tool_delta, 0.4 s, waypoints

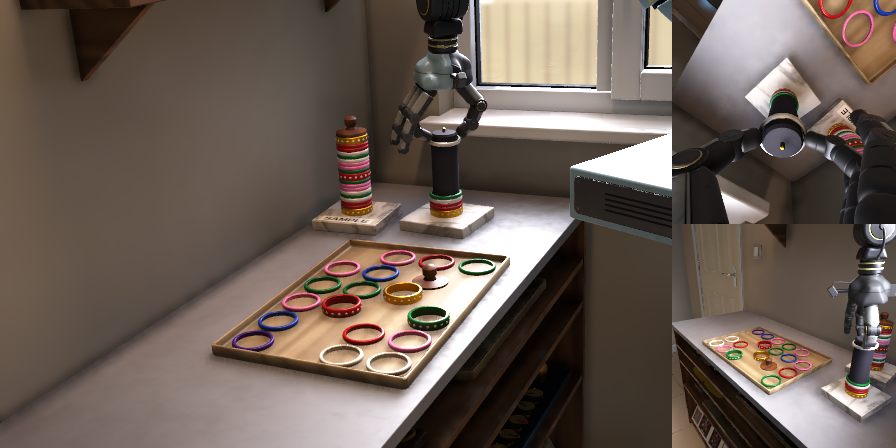R 187 472 1870, -2 100 8, -98 0 -21, 52, tips 0 -39 164, 30 95 176, 0 36 166, -30 96 176. Camera 671, -3 33 94, 100 8 0

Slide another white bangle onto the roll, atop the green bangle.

R506501554500455500485t500508497i500500500m500488496r500500500
